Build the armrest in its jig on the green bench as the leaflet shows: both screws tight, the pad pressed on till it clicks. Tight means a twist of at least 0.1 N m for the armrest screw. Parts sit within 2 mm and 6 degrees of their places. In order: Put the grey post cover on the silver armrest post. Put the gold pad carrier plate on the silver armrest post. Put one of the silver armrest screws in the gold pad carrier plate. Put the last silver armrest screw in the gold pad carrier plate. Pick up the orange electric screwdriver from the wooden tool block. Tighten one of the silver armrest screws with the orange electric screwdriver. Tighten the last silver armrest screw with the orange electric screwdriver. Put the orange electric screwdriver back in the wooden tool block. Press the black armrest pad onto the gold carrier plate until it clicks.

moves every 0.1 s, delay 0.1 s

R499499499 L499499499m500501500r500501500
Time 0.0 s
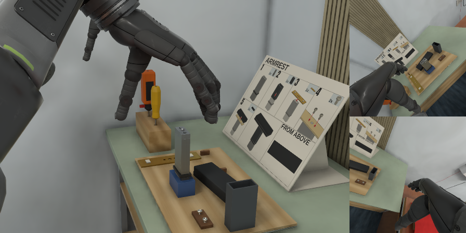C520 R495544377500600500600500507096t515488623i521606624m504606625r487607622l472604602e453533307 L463547484500600500400500493096t515512623i521394624m504394625r487393622l472396602e403559514

L506502492501504500500t500494501i500506501m500506500r500506500l500504502e502499499
L517508483502510500500t500489501i500511501m500512500r500512500l500509504e505498498
L526513474503514500500t500489501i500512501m500512500r500512500e507494497
L531516470503517499500t500488500i500512500m500512500r500512500e511494495
L533516469503518499500t500488500i500511500m500512500r500512500l501505503e516499492
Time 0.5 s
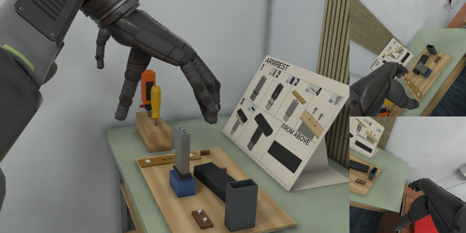C520 R495544377500600500600500507096t515488623i521606624m504606625r487607622l472604602e453533308 L471551477500600503400499508079t515501624i521407626m504406625r488406622l472404606e405558514

L533517470504519499500t500492500i500504500m500507500r500506500l501508503
L534517470504519498500t500489500i500504500r500506500l501510502
L534518470503518498500t500499500m500502500r500502500l500506501
L533517471503518498500t500498500i500504500m500504500r500503500l500504500
L533517472503518498500t500492500i500504500
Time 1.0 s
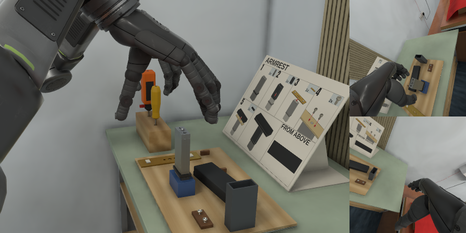C520 R496544377500600500600500507096t515488623i521606624m504606625r487607622l472604602e453533308 L491562460504599509410499544057t515489624i521417626m504417625r488417622l473415609e419561504

L534518471503518497500t501478497i500510499m500506499l500501500
L534518472503518497500t500496500i500503500m500502500
L533518473503518497500t500509500i500497500m500499500
L533519473502518497500i500495500
L533520474502518496500
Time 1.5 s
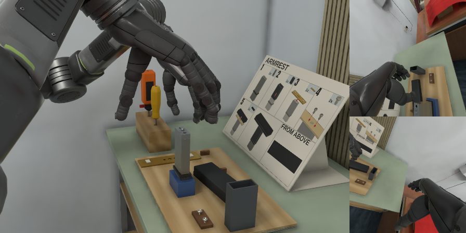C520 R495544377500600500600500507096t515488623i521606624m504606625r487607622l472604602e453532308 L509572446511599512429500571051t515485624i521419625m504419625r488418622l473416609e432564492

L534520475502519496500
L534521476502518496500
L533522476502518496500
L529523479502517496500
L525524482502516496500
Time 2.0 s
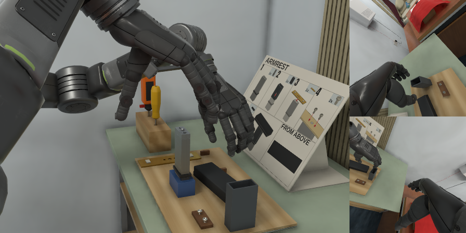C520 R496544377500600500600500507096t515488623i521606624m504606625r487607622l472604602e453532308 L526583434520598510454500589054t515488624i521419625m504419625r488418622l473416609e440566479

L517524488501512497500
L510525493500509498500
L504518498500505499500
L500508500500502499500
hold
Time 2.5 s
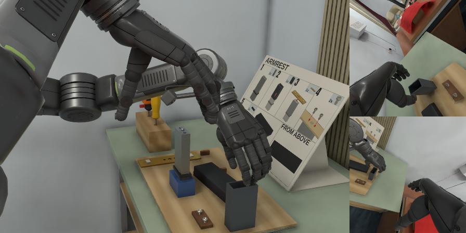C520 R496544377500600500600500507096t515488623i521606624m504606625r487607622l472604602e453532308 L533595430524597507470500595054t515488624i521419625m504419625r488418622l473416609e445567468

hold
hold
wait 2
L498498499
L498497499
hold
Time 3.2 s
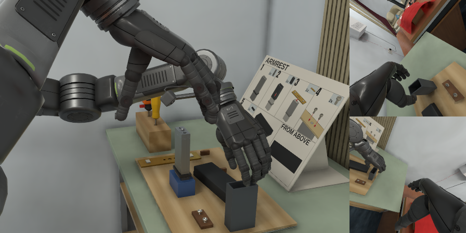C520 R495544377500600500600500507096t515488623i521606624m504606625r487607622l472604602e453532308 L533594430525597507470500595054t515488624i521419625m504419625r488418622l473416609e445568468

hold
hold
L499511500
L499523501
L499528501
L499523500
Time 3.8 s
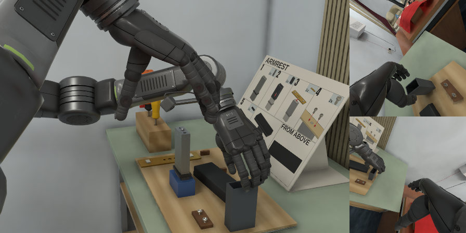C520 R495544377500600500600500507096t515488623i521606624m504606625r487607622l472604602e453532308 L533599430524597507470500595054t515488624i521419625m504419625r488418622l473416609e444570468

L499520500
L499515500
L499508500
hold
hold
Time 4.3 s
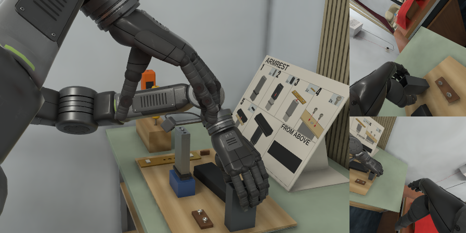C520 R495544377500600500600500507096t515488623i521606624m504606625r487607622l472604602e453532308 L533609430525597507470500595054t515488624i521419625m504419625r488418622l473416609e443575468

hold
L498499499t500494500i500505500m500505500r500505500l500505500
hold
Li500505500m500505500r500505500l500505500
Lt500496500i500505500m500505500r500505500l500505500
Lt500497500i500505500m500505500r500505500l500505500
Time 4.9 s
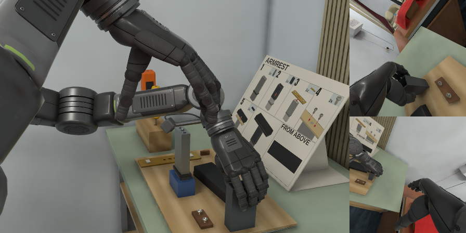C520 R495544377500600500600500507096t515488623i521606624m504606625r487607622l472604602e453532308 L533609430525597507470500595042t515482624i521425625m504425625r488424622l473423609e443575468

Lt500497500i500504500m500505500r500505500l500505500
Lt500497500i500504500m500505500r500505500l500505500
Lt500496500i500504500m500505500r500505500l500505500
Li500504500m500505500r500505500l500505500
Lt499496500i500504500m500505500r500505500l500505500
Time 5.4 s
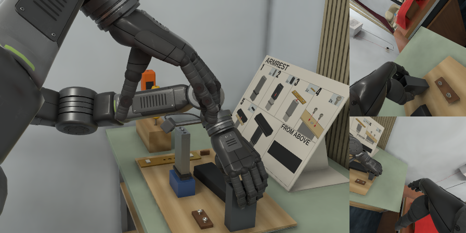C520 R495544377500600500600500507096t515488623i521606624m504606625r487607622l472604602e453532308 L533609430525597507470500595030t516477624i521432625m504433625r488432622l472431609e443575468

Lt499496500i500504500m499500500r500505500l500505500
Lt500501500i500504500m500499500r500505500l500505500
Lt500498500i500501500m500501500r500501500
Lt501483496i500506498m500505499r500503499
Lt503468490i500513496m500509497r500504499
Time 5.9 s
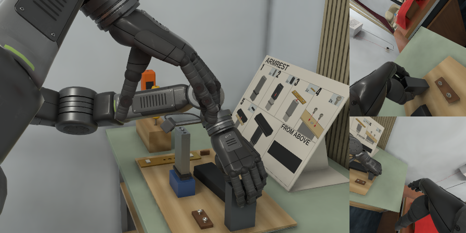C520 R495544377500600500600500507096t515488623i521606624m504606625r487607622l472604602e453532308 L533609430525597507470500595027t516476625i521435625m504435625r487436622l472437609e443575468

Lt504461484i499519493m501510496r500506498
Lt503464485m501510496r501506498l501503500
L499496499t502464484i499521492m501512495r501506498
L499488500t502464485
L499478500500499500500t501464485i500522492l500502499
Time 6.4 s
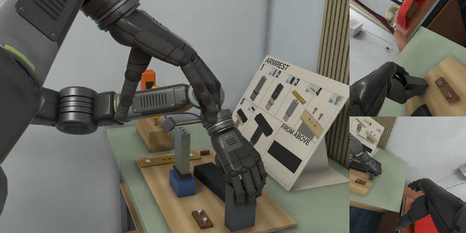C520 R495544377500600500600500507096t515488623i521606624m504606625r487607622l472604602e453532308 L533609430525597507470500595024t518473624i520434625m504435625r488437622l473439609e443575468

L499469500501493500500t500464485l500502499
L500466499502487501500
L499466500502483502500
L499466502501481502500
L497468505501481502500
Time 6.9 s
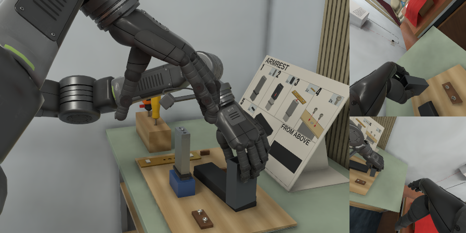C520 R495544377500600500600500507096t515488623i521606624m504606625r487607622l472604602e453532308 L533592431520597515449497586024t518474624i521434625m504436625r488437622l472440609e444567470

L496469507502481502500
L494469510502481503500t499464485m500511496l501501500
L492471513501481503500e500482506
L490474516501481503500e498483508
L489475518501481503500
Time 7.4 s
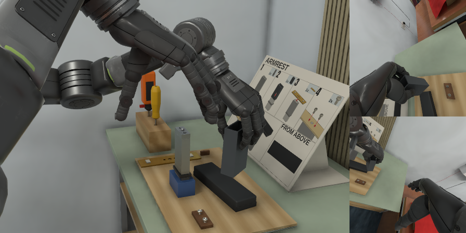C520 R495544377500600500600500507096t515488623i521606624m504606625r487607622l472604602e453533308 L530578436510597522425493566024t518474624i521434625m504436625r488437622l473440609e444561472

L488476520500481503500t498464485
L487479521500481503500
L486481522500481503500
L486482522500481502500
L485483523500481503500
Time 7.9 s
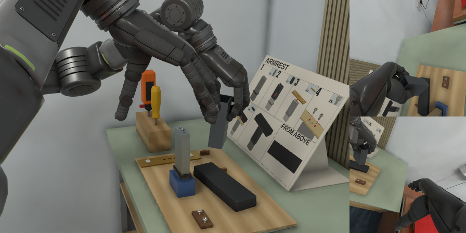C520 R495544377500600500600500507096t515488623i521606624m504606625r487607622l472604602e453533308 L524568447497597523407488536024t517474624i521434625m504436625r488437622l472440609e442554476

L484485524500481503500
L484486525500481503500
L484488525500481503500t497464485l501501500
L483491526499481503500
L483494526499482503500
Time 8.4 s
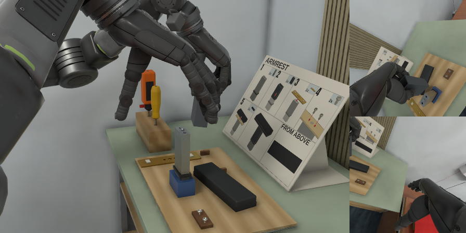C520 R495544377500600500600500507096t515488623i521606624m504606625r487607622l472604602e453533308 L515561462483597518401483499024t516474624i521435625m504436625r488437622l472439609e439550483

L483499525499482502500
L485505521499483502500
L490511514499487502500
L495514506499492501500
L498510501
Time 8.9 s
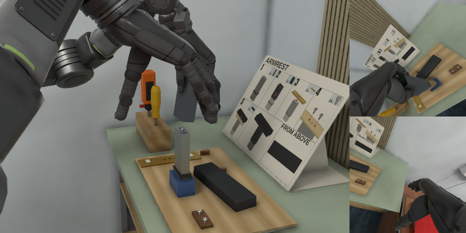C520 R495544377500600500600500507096t515488623i521606624m504606625r487607622l472604602e453533308 L509564471477597511405480475024t516474624i521435625m504436625r488437622l472439609e436552488

hold
hold
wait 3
L500498498t497464485l502502499
hold
hold
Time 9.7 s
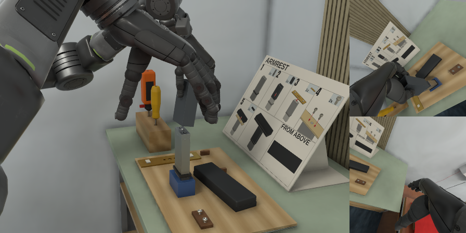C520 R495544377500600500600500507096t515488623i521606624m504606625r487607622l472604602e453533308 L509566471476597510406480474024t516474624i521435625m504436625r488437622l473439609e435554488

Lt497464485l501501500
hold
hold
L500503499498503501500e498499502
L501507500496507502500
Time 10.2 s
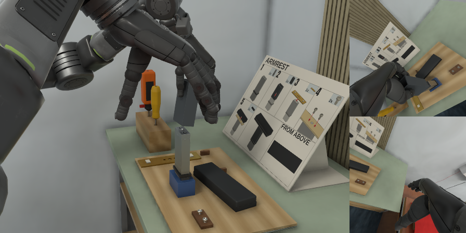C520 R495544377500600500600500507096t515488623i521606624m504606625r487607622l472604602e453533308 L509566471476597510406480474024t515474624i521435625m504436625r488437622l473438609e435553488

L500508501497506501500
L499506499
L497502496
L496499494501500499500
L493499492504500495500
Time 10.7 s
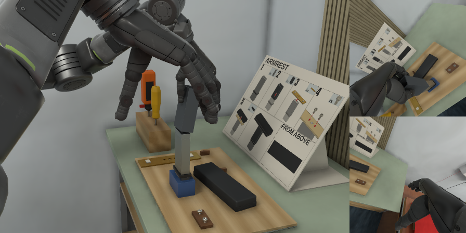C520 R495544377500600500600500507096t515488623i521606624m504606625r487607622l472604602e453533308 L509569471476597508404478481024t515474624i521435625m504436625r487437622l473438609e434555490

L491500491508500491500
L489501490510500489500
L490501491510500489500
L494503494506500493500
L498505497
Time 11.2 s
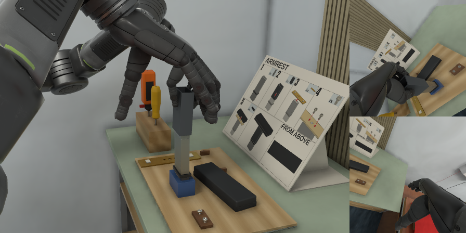C520 R495544377500600500600500507096t515488623i521606624m504606625r487607622l472604602e453533308 L505570467490597521402495479024t515474624i521435625m504436625r487437622l473438609e431559494

L499511499l500502499
L499518500500500501500
L499524500
L499528500
L499529499
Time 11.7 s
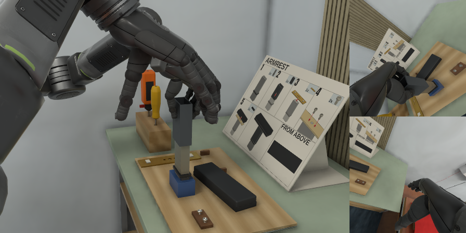C520 R496544377500600500600500507096t515488623i521606624m504606625r487607622l472604602e453533308 L505580467492597523402497479024t515474624i521435625m504436625r487437622l472438609e428565496

L499528499
L499524499
L499521500
L499515500
L499510499
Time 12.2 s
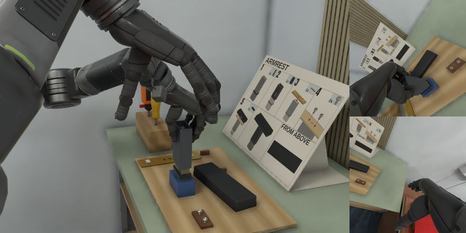C520 R495544377500600500600500507096t515488623i521606624m504606625r487607622l472604602e453533308 L505593467492597523402497479024t515474624i521435625m504436625r487437622l472438609e426571497

L499505499
hold
hold
Lt498481494i499511497m501506498r500503499l501501500
Lt500501500i500501500m500501500r500501500l500500501
Li500499500m500499500r500499500l500499500
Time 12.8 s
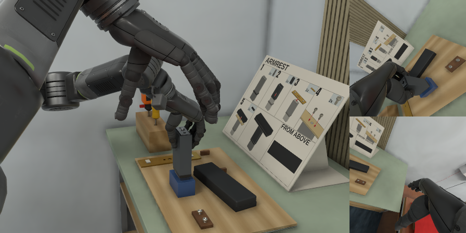C520 R495544377500600500600500507096t515488623i521606624m504606625r487607622l472604602e453533308 L505595467492597523402497479026t515476624i521435625m504436625r487437622l472438609e425572497

Lt500501500i500498500m500498500r500498500l500498500
Lt499501500i500498500m500497500r500497500l500497499
Lt500502500i500497500m500497500r500497500l500497500
Lt500506500i500492500m500492500r500490500l500489500
Lt500510500i500487500m500488500r500489500l500485501
Lt500510500i500488500m500487500r500488500l500484500
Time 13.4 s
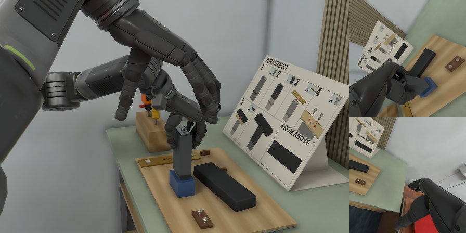C520 R495544377500600500600500507096t515488623i521606624m504606625r487607622l472604602e453533308 L505596467492597523402497479035t515479625i521429626m504430626r487431622l472433609e425572497

Lm500492500r500491500l501490500
Ll501494500
hold
hold
hold
L499493499
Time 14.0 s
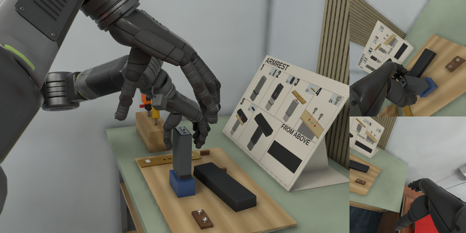C520 R495544377500600500600500507096t515488623i521606624m504606625r487607622l472604602e453533308 L505596467492597523402497479057t515489625i521418626m504418626r487417622l472415610e425572497

L499483499e504490499
L498472498500497500500
L496467498499493500500
L492467497499488499500
L486470497498484499500e508485495
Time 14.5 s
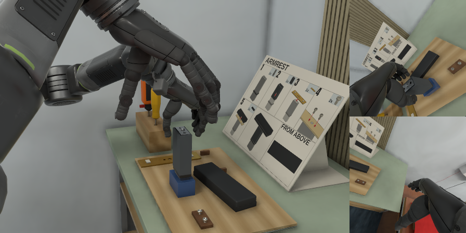C520 R495544377500600500600500507096t515488623i521606624m504606625r487607622l472604602e453532308 L504584467491597521404497472057t515489625i521418626m504418626r487417622l473415610e428566495

L481474500498482499500e502481501
L477478506498481498500e496477508
L478484514498481498500e490477512
L481492522498482499500e487480514
L487498527498482499500e485483514
